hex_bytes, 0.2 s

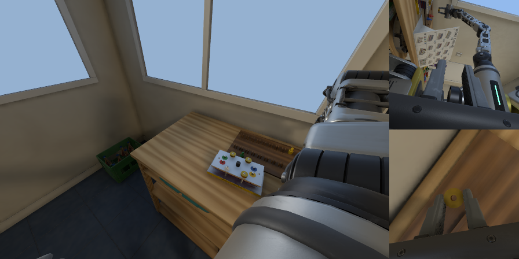R 632 459 460, 45 88 13, 26 0 -97, 27. L -251 319 40, 92 0 40, 0 -100 -1, 25. Base. Camera 1320, 0 59 81, 100 0 0

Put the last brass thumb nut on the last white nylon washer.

6BB80E6E76607FDAE1FFF800800800800800800C66800800800
